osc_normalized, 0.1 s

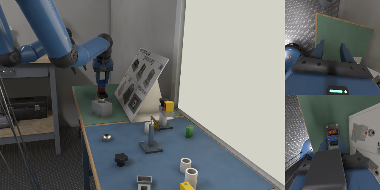R 558 117 103, 15 35 -92, 92 -40 0, 35. L 555 345 124, 42 12 -90, 84 -42 34, 52. Base. Camera -125 -941 410, 65 71 -29, 74 -67 3

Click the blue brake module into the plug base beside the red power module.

[0.001, 0.001, -0.008, 0.000, 0.000, 0.000, 0.46, 0.000, 0.000, 0.000, 0.000, 0.000, 0.000, -0.10, 0.000, 0.000, 0.000]
